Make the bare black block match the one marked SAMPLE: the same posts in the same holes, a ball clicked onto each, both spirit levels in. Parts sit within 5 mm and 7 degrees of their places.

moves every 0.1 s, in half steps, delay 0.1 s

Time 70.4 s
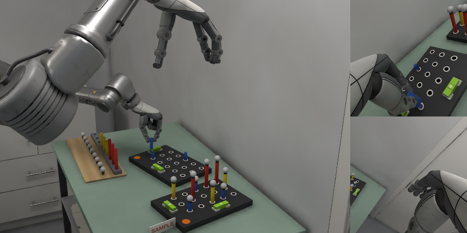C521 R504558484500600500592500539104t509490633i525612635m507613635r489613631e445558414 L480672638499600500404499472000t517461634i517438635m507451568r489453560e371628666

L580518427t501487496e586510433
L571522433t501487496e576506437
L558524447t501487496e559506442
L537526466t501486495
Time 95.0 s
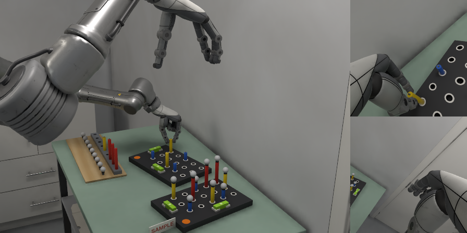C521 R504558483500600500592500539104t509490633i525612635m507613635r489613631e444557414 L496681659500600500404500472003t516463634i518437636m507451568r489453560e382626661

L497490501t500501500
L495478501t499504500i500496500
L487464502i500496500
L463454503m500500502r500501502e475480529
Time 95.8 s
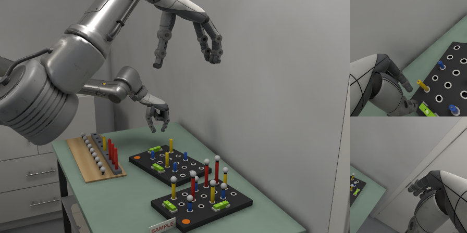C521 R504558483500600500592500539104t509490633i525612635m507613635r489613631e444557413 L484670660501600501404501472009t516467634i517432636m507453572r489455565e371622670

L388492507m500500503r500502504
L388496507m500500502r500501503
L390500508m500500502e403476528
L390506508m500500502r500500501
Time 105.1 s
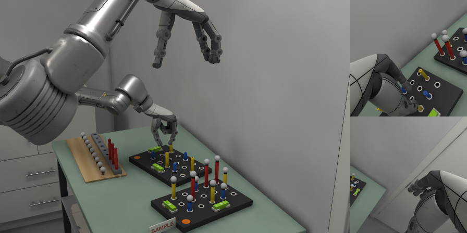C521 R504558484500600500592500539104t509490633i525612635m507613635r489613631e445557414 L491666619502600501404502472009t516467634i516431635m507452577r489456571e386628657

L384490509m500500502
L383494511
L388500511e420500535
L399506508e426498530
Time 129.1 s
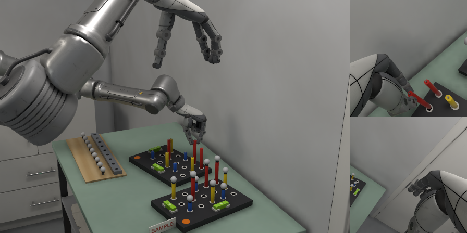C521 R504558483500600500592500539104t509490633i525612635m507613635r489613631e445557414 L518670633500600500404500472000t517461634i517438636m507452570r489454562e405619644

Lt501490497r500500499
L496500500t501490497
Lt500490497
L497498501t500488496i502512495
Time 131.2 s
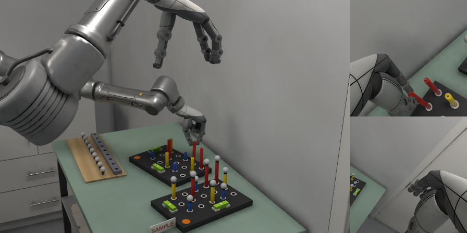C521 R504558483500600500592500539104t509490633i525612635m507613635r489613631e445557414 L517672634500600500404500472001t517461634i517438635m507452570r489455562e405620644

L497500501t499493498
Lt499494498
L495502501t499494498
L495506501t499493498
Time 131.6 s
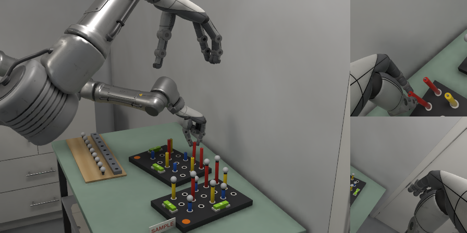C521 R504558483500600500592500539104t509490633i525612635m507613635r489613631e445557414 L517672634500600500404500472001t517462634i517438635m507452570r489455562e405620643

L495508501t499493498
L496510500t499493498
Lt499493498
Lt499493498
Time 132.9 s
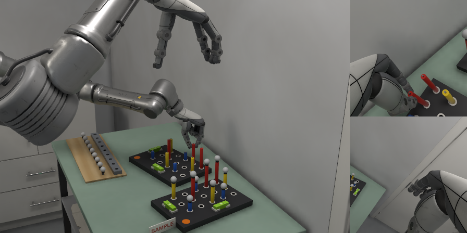C521 R504558483500600500592500539104t509490633i525612635m507613635r489613631e445557414 L516674633500600500404501472000t517461634i517439635m507451568r489454560e404622644

Lt499487496i502513495
Lt500494498i501506498
Lt500500499i500499500
Lm500500501
Lt500501500i500499500
L497498501
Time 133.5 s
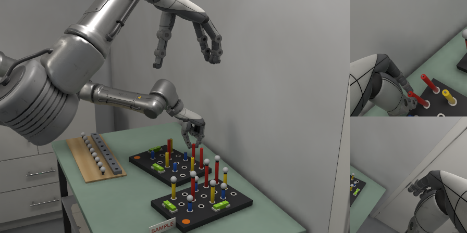C521 R504558483500600500592500539104t509490633i525612635m507613635r489613631e445557414 L516675633500600500404500472002t516462634i517437635m507451568r489454560e404622643

L497494501t500502500i500499500
L495480501t499505500i499494500m500500501r500500501
L492464502t499508500i499492500m500499504r500502505
L474452515t499506500i499493500m500501507r500503507
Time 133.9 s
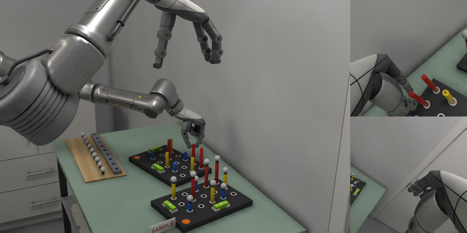C521 R504558483500600500592500539104t509490633i525612635m507613635r489613631e445557414 L516673633500600500404500472005t516465634i517435635m507451569r489454560e404621644

L448448531m500501504r500503507
L421458545m500503505r500501506e438490570
L406472555m500501504
L398486559499502502500m500501504
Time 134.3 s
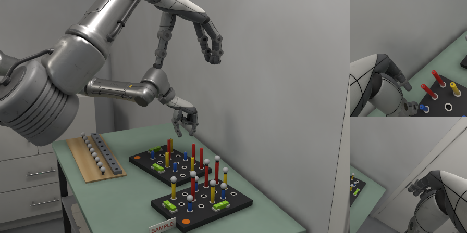C521 R504558483500600500592500539104t509490633i525612635m507613635r489613631e445557414 L507664639501600501404501472014t515470634i516428635m507453575r489457569e395620655

L396496558r500500501
L396502558m500499502
L396506558
L398508559
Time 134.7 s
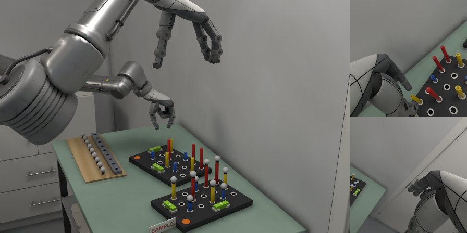C521 R504558484500600500592500539104t509490633i525612635m507613635r489613631e444557413 L486662651501600501404501473014t515471634i516428636m507454579r489457571e375620669

L398512559499502502500
L395514560e399478539
L396516558e397472533
L398516559
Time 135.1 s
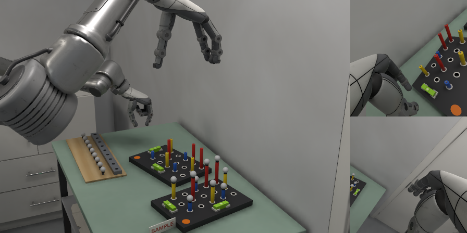C521 R504558484500600500592500539104t509490633i525612635m507613635r489613631e445558414 L465665663501600500404501474014t515471634i516428636m507453580r489457571e353618678

L399518558
L399520558
L400522556499502502500
L400522556
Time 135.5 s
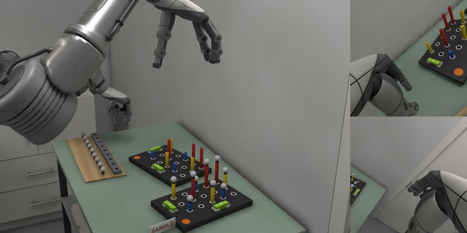C521 R504558484500600500592500539104t509490633i525612635m507613635r489613631e445558414 L443669676501600500404501474014t515471634i516428636m507453580r489457571e330611682

L400522556
L401526554
L403528555
L408530551
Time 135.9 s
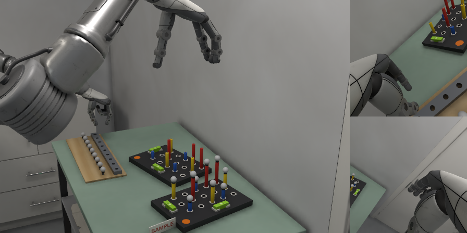C521 R504558484500600500592500539104t509490633i525612635m507613635r489613631e445558414 L422674688500600500403500475014t515471634i516428636m507453580r489457571e312601683

L415532547500502500500
L437530534
L463526518
L484516507
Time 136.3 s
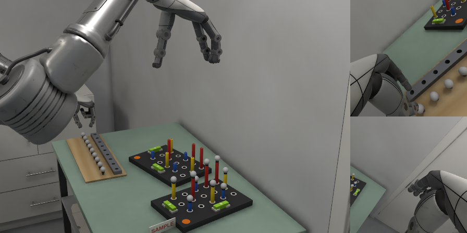C521 R504558484500600500592500539104t509490633i525612635m507613635r489613631e445558414 L406680697500600500403500475014t515471634i516428636m507453580r489457571e301593681

L495506501
L498500499
hold
hold
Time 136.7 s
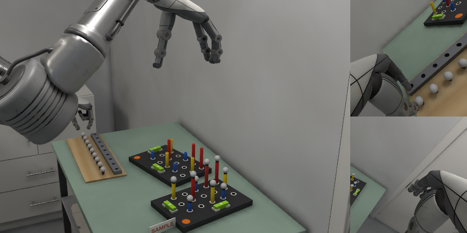C521 R504558484500600500592500539104t509490633i525612635m507613635r489613631e445558414 L404683698500600500403500475014t515471634i516428636m507453580r489457571e300594681

hold
hold
L499498497
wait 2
L498502499
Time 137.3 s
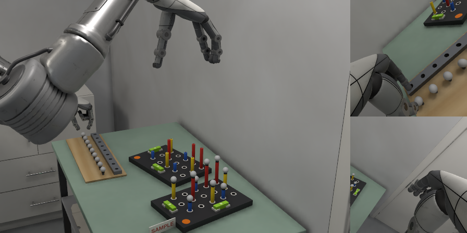C521 R504558484500600500592500539104t509490633i525612635m507613635r489613631e445558414 L404683698500600500403500475014t515471634i516428636m507453580r489457571e300594681

L497516498
L497532498
L497532498
L498524499
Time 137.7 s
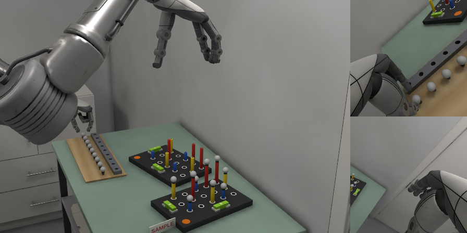C521 R504558484500600500592500539104t509490633i525612635m507613635r489613631e445558414 L403685698500600500403500475014t515471634i516428636m507453580r489457571e300597680

hold
L498502499
hold
hold
Li500502500
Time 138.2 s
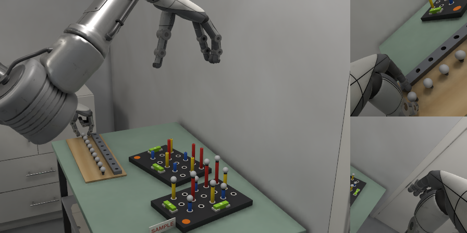C521 R504558484500600500592500539104t509490633i525612635m507613635r489613631e445558414 L403690698500600500403500475014t515471634i516428636m507453580r489457571e301600680

Lt500496501i500505500
Li500505500
Lt501496500i501506500
Lt501494500i501506500
Lt500499500i500506500
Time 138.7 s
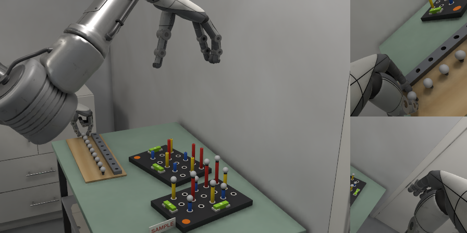C521 R504558484500600500592500539104t509490633i525612635m507613635r489613631e445558414 L403690698500600500403500475009t516468635i517433636m507453580r489457571e301600680

Lt500496499i500504499
L498498499t501491497i501507497m500500498r500499498
Lt502486496i502511496m500500496r500500497
Lt501486496i502511496r500500497
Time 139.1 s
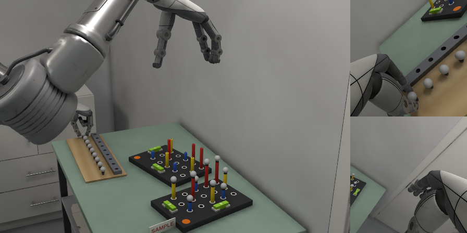C521 R504558484500600500592500539104t509490633i525612635m507613635r489613631e445558414 L403690698500600500403500475007t516467635i517435636m507453580r489457571e301600680

L498496499t501487496i502513496m500500497r500500497
L499482497t501487496m500500497r500500497
L507466493t501487497m500500497r500500497
L528456477t501488497m500500497r500499497
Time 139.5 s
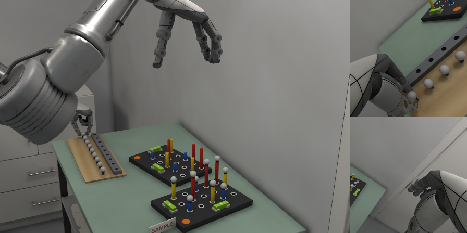C521 R504558484500600500592500539104t509490633i525612635m507613635r489613631e445558414 L403689698500600500403500475006t516465634i517435636m507452575r489457566e301599680

L552454461500498500500t501487497m500500497r500499497e531500510
L571458450t501487496m500500497r500499497e543520510
L579464443t501487496m500500497
L581470440t501487496m500500497r500499498
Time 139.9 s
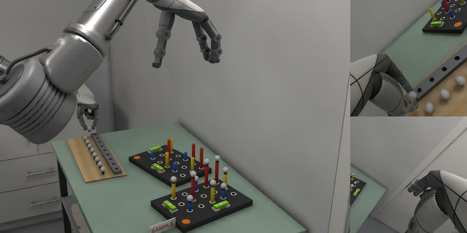C521 R504558484500600500592500539104t509490633i525612635m507613635r489613631e445558414 L411681693500600500403500474006t516466635i517435636m507452572r489456563e306599682

L581474440t501487496m500499497
L583480438t501488496r500498499
L584480439500498500500t501488496
L584482439t501488496
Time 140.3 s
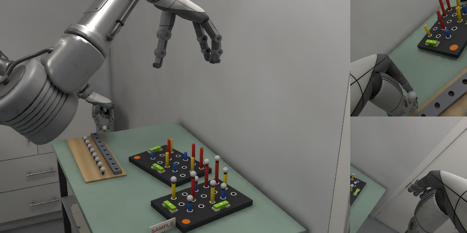C521 R504558484500600500592500539104t509490633i525612635m507613635r489613631e445558414 L431675678500600500403500474006t516465634i517435636m507451568r489454561e319609682

L584486439t501487497
L584488439t500487497
L584488439501498498500t500487497
L585490437t500487496
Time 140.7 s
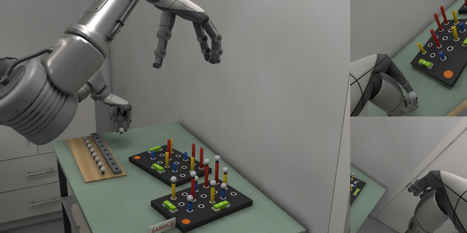C521 R504558484500600500592500539104t509490633i525612635m507613635r489613631e445558414 L448672667499600500404499474006t516466634i517435636m507451568r489453560e338619679

L584492439t500487496e599524469
L581496440t500487496
L578500442t500488496
L564506453499498497500t500488496
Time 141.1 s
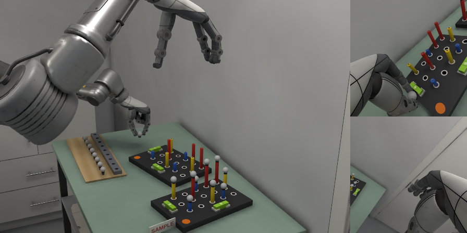C521 R504558484500600500592500539104t509490633i525612635m507613635r489613631e445557414 L466671654500600500404500473006t516465634i517435636m507451568r489453560e359625673

L544512466t500488496
L522518483t500488497
L505520496t500488497
L496514502t500488497
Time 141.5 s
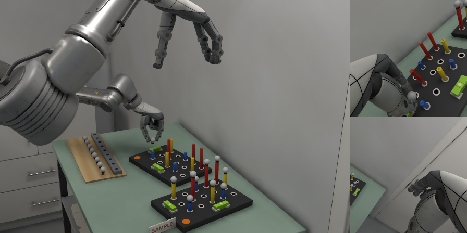C521 R504558483500600500592500539104t509490633i525612635m507613635r489613631e445557414 L479673645500600500404500472006t516465634i517435636m507451568r489453560e370629666

Lt500487496
Lt500487496
Lt500487496
Lt500488496
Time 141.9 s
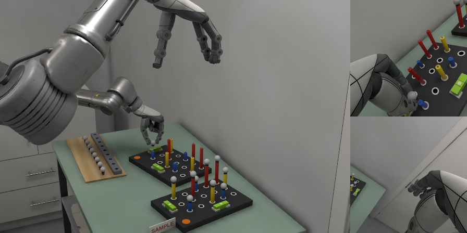C521 R504558484500600500592500539104t509490633i525612635m507613635r489613631e445557414 L479676645500600500404500472006t516465634i517435636m507451568r489453560e370630666

Lt500488496
L496498502t500488497
Lt500488497
L496498502t500487497
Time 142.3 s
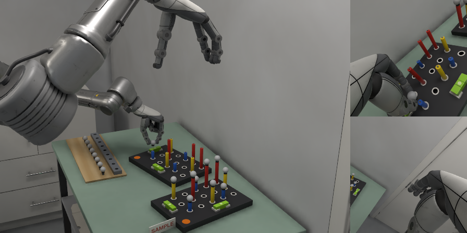C521 R504558483500600500592500539104t509490633i525612635m507613635r489613631e445557414 L479676645500600500404500472006t516466634i517436636m507451568r489453560e370630666

Lt500487496
Lt500487496
Lt500487496
L497502501t500488496
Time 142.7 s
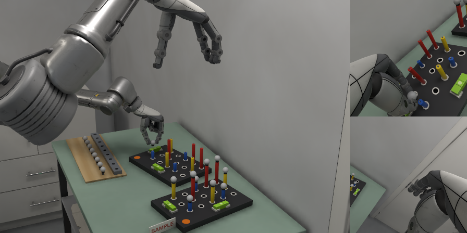C521 R504558483500600500592500539104t509490633i525612635m507613635r489613631e445557414 L479676645501600500404500472006t516466634i517435636m507451568r489453560e369630666

L496512500t500488496
L494518499t500488496
L496518500t500488497
L497514501t500488497
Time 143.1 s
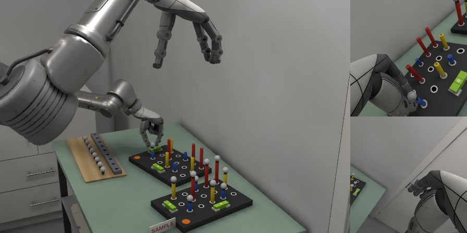C521 R504558483500600500592500539104t509490633i525612635m507613635r489613631e445557414 L479678645501600500404500472006t516466634i517436636m507451568r489453560e369631665

L497510501t500488497
L497508501t500487497
L496506502t500487496
L496506502t500487496
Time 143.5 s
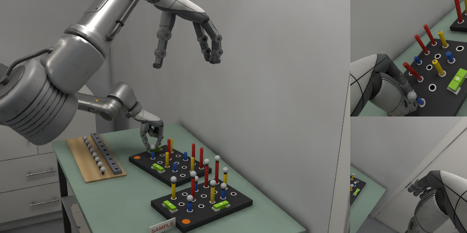C521 R504558483500600500592500539104t509490633i525612635m507613635r489613631e445557414 L479681645500600500404500472006t516466634i517436636m507451568r489453560e369632664

L497504501t500487496
L497504501t500488496i502513495
Lt500488496
Lt500488497
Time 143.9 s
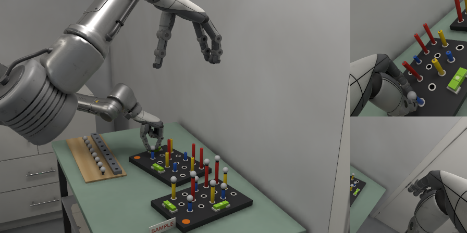C521 R504558483500600500592500539104t509490633i525612635m507613635r489613631e445557414 L479681645501600500404501472006t516466634i517436635m507451568r489453560e369633664

Lt500487497i502512496
Lt500487497
Lt500493498i501506498
L497500501t500500499i500501500
L497498501t500501500i500499500
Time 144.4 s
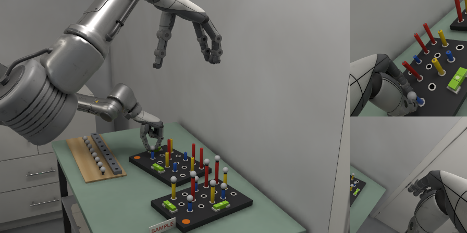C521 R504558483500600500592500539104t509490633i525612635m507613635r489613631e445557414 L479682645501600500404501472007t516467634i517436635m507451568r489453560e368633664

hold
L497496501t500501500i500499500
L497494501i500499500
L497486501t499504500i499496500
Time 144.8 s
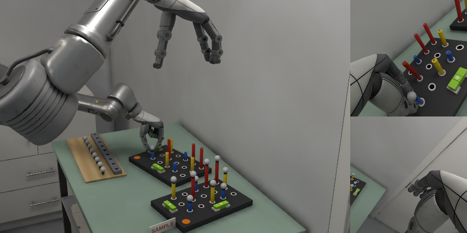C521 R504558484500600500592500539104t509490633i525612635m507613635r489613631e445557414 L479681645500600500404500472010t515468634i517434635m507451568r489453560e368633664

L495470501
L478460498t500502500i500496500m500500502r500502504e494478517
L452458494500502500500i500497500m500502508r500503507
L424468491t500499500m500501505r500503507
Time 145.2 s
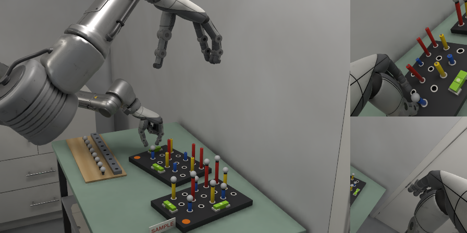C521 R504558483500600500592500539104t509490633i525612635m507613635r489613631e445557414 L477676645501600500404501472015t515472634i516430635m507451568r489454561e368630666

L403482490499502502500m499501508r500501506
L392496488r500500504
L391508487499502502500m499500506r500500503
L392516488499502502500m500500502e412496517
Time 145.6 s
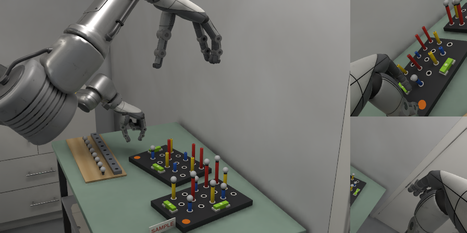C521 R504558483500600500592500539104t509490633i525612635m507613635r489613631e444557413 L459672642501600500404501473014t515471634i516428635m507453577r489456570e352629672

L392522488m500500502
L398528487499502502500
L409534489
L431534490499502502500
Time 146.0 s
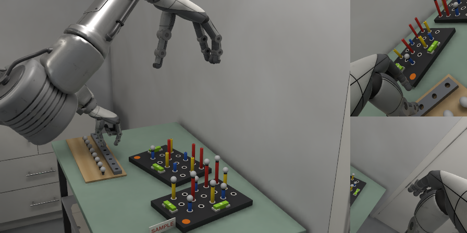C521 R504558484500600500592500539104t509490633i525612635m507613635r489613631e445558414 L439675640501600500403501474014t515471634i516428635m507453579r489457571e333629674

L461530495
L484522500
hold
hold
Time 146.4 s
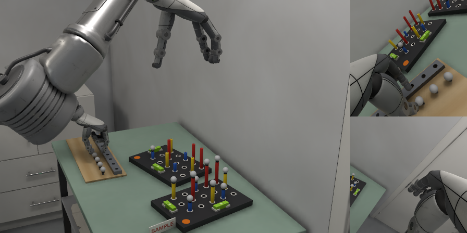C521 R504558484500600500592500539104t509490633i525612635m507613635r489613631e445558414 L427682639500600500403500475014t515471634i516428635m507454580r489457571e323630673

hold
hold
L496516500
L497534498
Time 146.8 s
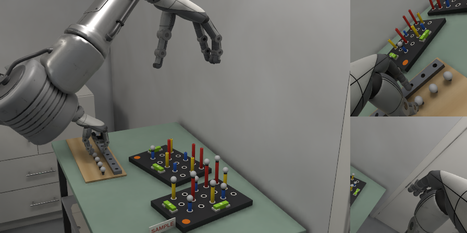C521 R504558484500600500592500539104t509490633i525612635m507613635r489613631e445558414 L427683639500600500403500475014t515471634i516428635m507454580r489457571e323630673

L498534499
L497524501
L497510501
hold
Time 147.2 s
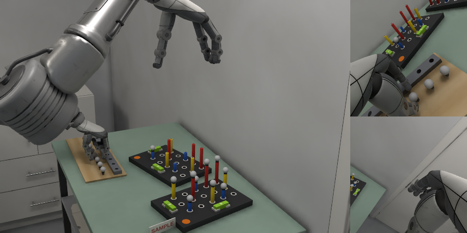C521 R504558484500600500592500539104t509490633i525612635m507613635r489613631e445558414 L427689638500600500403500475014t515471634i516428635m507454580r489457571e322634671

hold
L498500499t501496500i500503500
Lt501494500i500505500
hold
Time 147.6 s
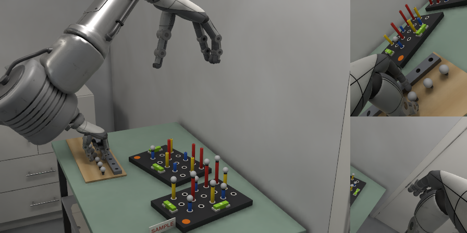C521 R504558484500600500592500539104t509490633i525612635m507613635r489613631e445558414 L427690638500600500403500475013t515470634i517428635m507454580r489457571e322634671

Lt501495500i500505500
Lt500500499i500505500
Li500505500
Lt501495499i501504499
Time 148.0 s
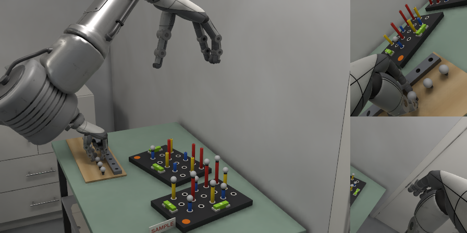C521 R504558484500600500592500539104t509490633i525612635m507613635r489613631e445558414 L427690638500600500403500475007t516466634i517434636m507453580r489457571e322634671

L497500501t501489498i501507497m500500497r500500498
Lt502485496i502510496r500500497
Lt501487496m500500496r500500497
L500490500t501487496i502511496m500500497r500500497
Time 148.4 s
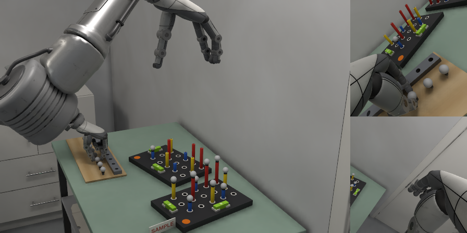C521 R504558484500600500592500539104t509490633i525612635m507613635r489613631e445558414 L427690638500600500403500475004t516464634i517435635m507453578r489457569e322634671

L503474499t501489497m500500497r500500497e513484513
L521454501t501489497m500500497r500500497
L549440504t501489497m500500497r500500497
L573438503t501488497m500500497r500499497
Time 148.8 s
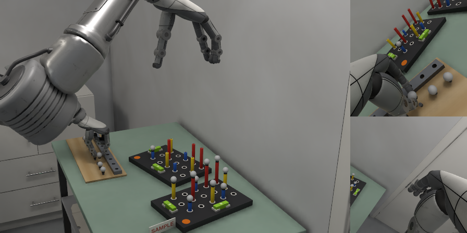C521 R504558484500600500592500539104t509490633i525612635m507613635r489613631e445558414 L430683638500600500403500475004t516464634i517435635m507453574r489457565e325632673

L589444503t501488497m500500497r500499497
L597450503500498500500t501488497m500500497
L600456505t501488496m500500497r500499498
L600460505501498498500
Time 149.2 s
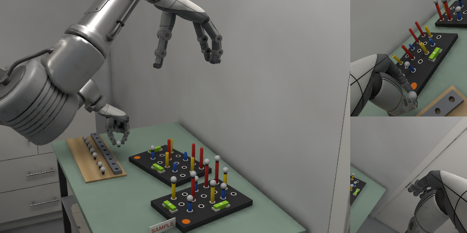C521 R504558484500600500592500539104t509490633i525612635m507613635r489613631e445558414 L450672639499600500403499474004t516464634i517435635m507453570r489456562e344629674

L601464503t501488496m500499498r500499499e599484483
L603468504t501489497r500498499
L605472505t501489497m500499499
L605480505501498498500
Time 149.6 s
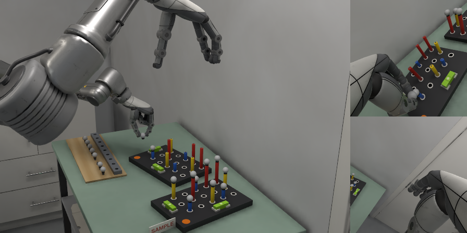C521 R504558484500600500592500539104t509490633i525612635m507613635r489613631e445558414 L473665640499600500404499474004t516464634i517435635m507452568r489454560e365626670

L607486505t501488497
L607496505
L605506505
L590524506
